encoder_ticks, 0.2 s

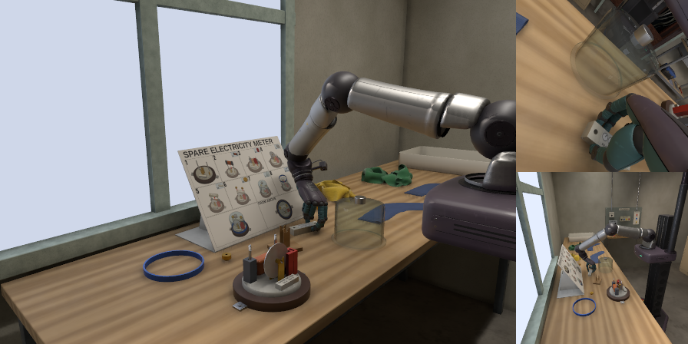R joints -5 78 -34 55 -141 -91 -18, 567 -79 17, 10 12 -99, -97 23 -7, 22, tips 15 28 124, 23 65 125, 6 65 125, -10 40 59, -21 39 54. Torso joints 734. Base. Camera -126 844 439, 69 -69 -21, -71 -71 -2
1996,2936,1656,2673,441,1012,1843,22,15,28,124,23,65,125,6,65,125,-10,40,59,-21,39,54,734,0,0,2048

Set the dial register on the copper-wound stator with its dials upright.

1994,2931,1656,2679,443,1013,1847,8,18,51,115,22,53,121,6,54,121,-10,40,58,-21,40,52,734,0,0,2048
